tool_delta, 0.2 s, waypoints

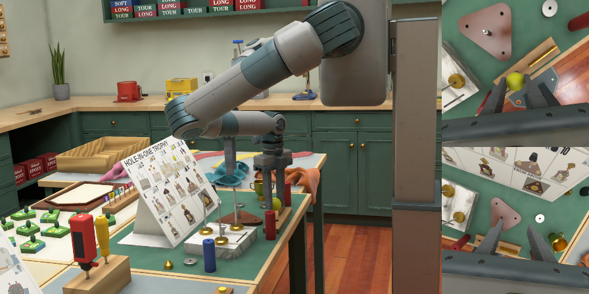R 6 474 1768, 0 100 0, 16 0 99, 56. L 136 567 1657, -1 100 0, 75 0 66, 41. Base. Camera 642, -1 22 98, 100 6 0

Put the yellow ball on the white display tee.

R500500500500500500500 L501468423501499496490 B500500500
